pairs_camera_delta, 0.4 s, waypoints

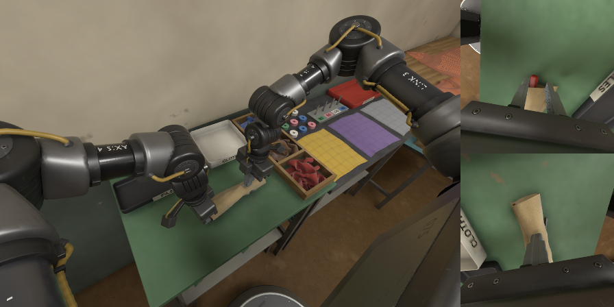R 59 95 686, -13 72 68, 62 59 -51, 0. L -80 177 600, 5 62 78, -66 -57 50, 31. Base. Camera 615, 5 -67 -74

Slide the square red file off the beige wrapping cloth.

R: rotation rx=+0.0 ry=+0.0 rz=+0.0 | L: position x=+4 y=+24 z=+25 rotation rx=+2.0 ry=+1.2 rz=-2.5 | base forward=+0 left=+0 turn_left=+0.0
